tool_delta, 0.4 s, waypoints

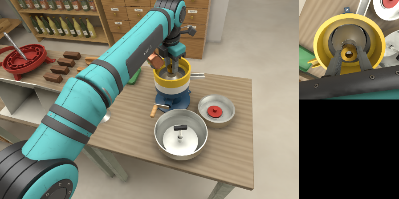R 27 505 564, 0 100 0, 57 0 -82, 34. Camera 721, -9 78 62, 99 12 0

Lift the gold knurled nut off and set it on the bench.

R491495450500500488466
